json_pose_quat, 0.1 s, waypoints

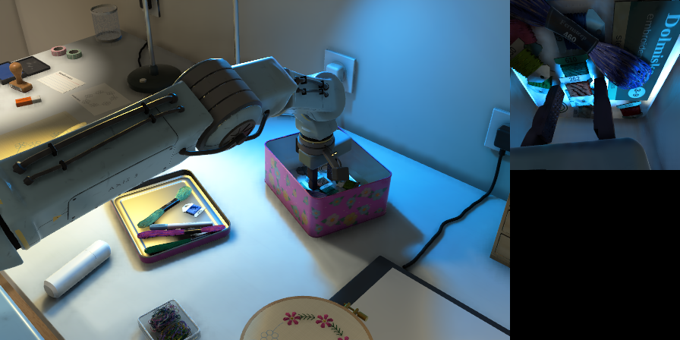R 768 52 20, 5 1 -100, -99 14 -5, 38. Camera 68 -512 684, 56 59 -58, 72 -70 -2
{"arm": {"position": [0.768, 0.052, 0.020], "rotation": [0.020, -0.656, 0.755, -0.014], "gripper": 0.038}}

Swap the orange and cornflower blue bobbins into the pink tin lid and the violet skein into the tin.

{"arm": {"rotation": [0.020, -0.658, 0.753, -0.014], "gripper": 0.020}}
